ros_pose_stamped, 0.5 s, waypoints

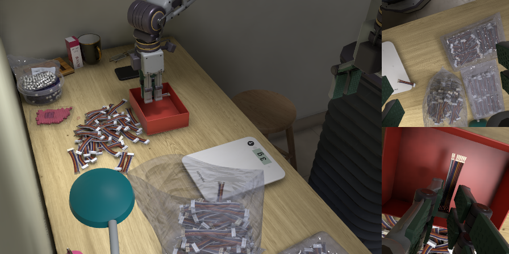R 653 -359 831, 0 0 -100, 3 100 0, 17. L 487 220 1104, 0 0 -100, 0 100 0, 112. Camera 960 575 1496, -33 -71 -63, -91 41 1
right_pose: {position: {x: 0.6533, y: -0.3588, z: 0.8313}, orientation: {x: 0.015, y: 1.000, z: 0.000, w: 0.002}}
right_gripper: {position: 0.0170}
left_pose: {position: {x: 0.4868, y: 0.2197, z: 1.1041}, orientation: {x: 0.000, y: -1.000, z: 0.000, w: 0.001}}
left_gripper: {position: 0.1120}

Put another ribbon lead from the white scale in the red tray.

right_pose: {position: {x: 0.6536, y: -0.3591, z: 0.7763}, orientation: {x: 0.015, y: 1.000, z: 0.000, w: 0.001}}
right_gripper: {position: 0.0070}
left_pose: {position: {x: 0.4869, y: 0.2196, z: 1.1040}, orientation: {x: 0.000, y: -1.000, z: 0.000, w: 0.001}}
